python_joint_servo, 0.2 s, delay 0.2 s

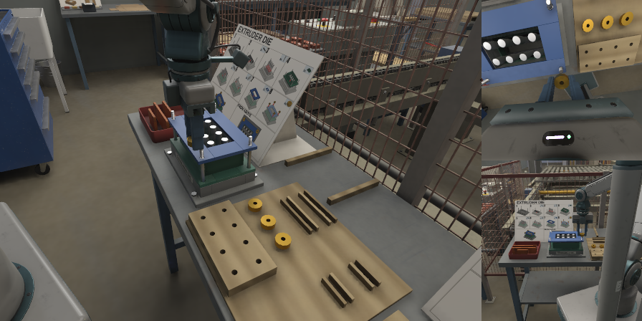R joints 72 33 85 119 -37 63 -123, 452 -40 147, 0 0 -100, -44 -90 0, 29. Torso joints 502. Base. Camera 143 -404 427, 64 51 -57, 64 -76 3
arm.servo_j([1.252, 0.577, 1.477, 2.078, -0.654, 1.108, -2.149])
arm.gripper.move(0.029)
torso.move(0.502)
base.move(0.000, 0.000, 0.000)

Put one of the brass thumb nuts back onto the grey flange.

arm.servo_j([1.227, 0.591, 1.449, 2.063, -0.669, 1.107, -2.148])
arm.gripper.move(0.019)
